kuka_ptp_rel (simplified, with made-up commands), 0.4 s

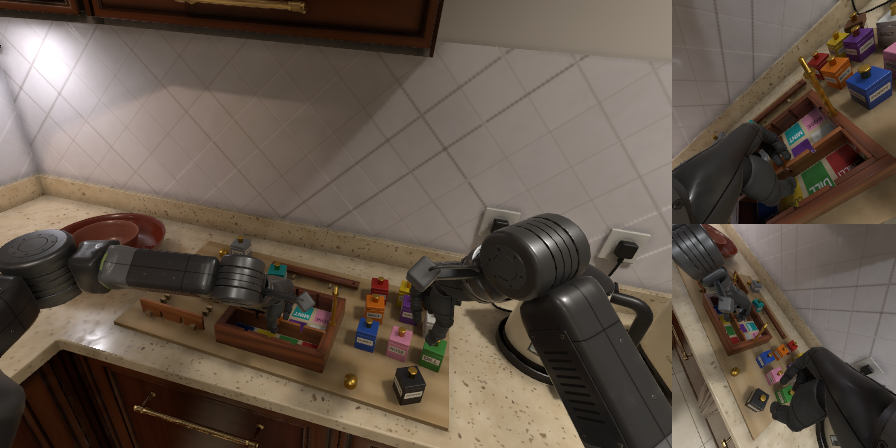R joints 94 62 -49 106 93 -94 15, 445 -278 222, 0 1 -100, 86 50 0, 16, tips 15 25 124, 15 68 126, 6 43 75, -10 40 66, -21 39 60. L joints 98 17 -89 98 54 -86 81, 531 -8 54, 6 1 -100, -100 1 -6, 23, tips 13 -27 124, 21 -66 125, 3 -65 125, -10 -40 66, -22 -39 60. Torso joints 274. Base. Camera 46 -227 588, 85 20 -49, 28 -96 8

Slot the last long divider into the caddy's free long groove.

R: GRIP(15.1)
L: PTP_REL {A1 1.76, A2 -0.21, A3 1.73, A4 -0.80, A5 2.04, A6 -1.36, A7 -1.59}
L: GRIP(19.1)
L: SET_thumb({thumb_x 2.2, thumb_y -3.6, thumb_z -1.0})
L: SET_index({index_x 2.7, index_y -0.8, index_z 0.0})
L: SET_middle({middle_x 3.0, middle_y 0.9, middle_z -1.0})
L: SET_little({little_x 0.8, little_y 0.0, little_z -1.1})
